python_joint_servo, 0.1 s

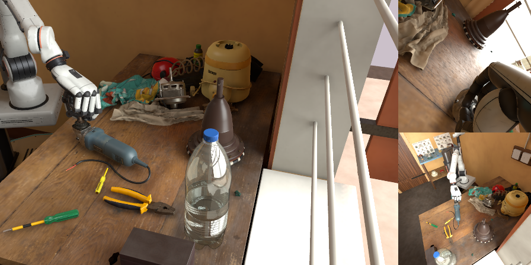R joints 61 0 109 9 39 -66, 373 -486 823, -12 -26 -96, 92 -40 -1, 0, tips 24 56 155, 27 77 156, 9 62 94, -14 58 84, -30 58 76. Torso joints 239. Base. Camera 589 -1586 1511, 14 81 -56, 99 -15 3
arm.servo_j([1.063, 0.005, 1.909, 0.159, 0.677, -1.147])
arm.gripper.move(0.000)
arm.move_thumb(0.024, 0.056, 0.155)
arm.move_index(0.027, 0.077, 0.156)
arm.move_middle(0.009, 0.062, 0.094)
arm.move_ring(-0.014, 0.058, 0.084)
arm.move_little(-0.030, 0.058, 0.076)
torso.move(0.239)
base.move(0.000, 0.000, 0.000)

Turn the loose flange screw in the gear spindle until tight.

arm.servo_j([1.063, 0.003, 1.911, 0.161, 0.674, -1.151])
arm.move_thumb(0.025, 0.061, 0.153)
arm.move_index(0.027, 0.073, 0.154)
arm.move_middle(0.009, 0.062, 0.092)
arm.move_ring(-0.014, 0.058, 0.082)
arm.move_little(-0.030, 0.058, 0.075)
